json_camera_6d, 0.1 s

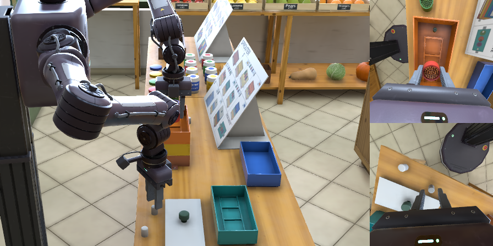R -82 210 1341, -2 89 46, -54 -40 74, 33. L -37 -29 1586, -2 89 45, 100 -1 4, 42. Base. Camera 840, 2 -89 -45
{"right": {"position": [-0.082, 0.210, 1.341], "rotation": [-0.842, 0.234, -0.486, -0.540, -0.395, 0.744], "gripper": 0.033}, "left": {"position": [-0.037, -0.029, 1.586], "rotation": [-0.042, -0.454, 0.890, 0.999, -0.006, 0.045], "gripper": 0.042}, "base": [0.000, 0.000, 0.000]}

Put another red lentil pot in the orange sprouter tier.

{"right": {"position": [-0.082, 0.230, 1.352], "rotation": [-0.841, 0.234, -0.488, -0.541, -0.386, 0.748], "gripper": 0.033}, "left": {"position": [-0.037, -0.007, 1.597], "rotation": [-0.042, -0.453, 0.891, 0.999, -0.007, 0.044], "gripper": 0.032}, "base": [0.000, 0.000, 0.000]}
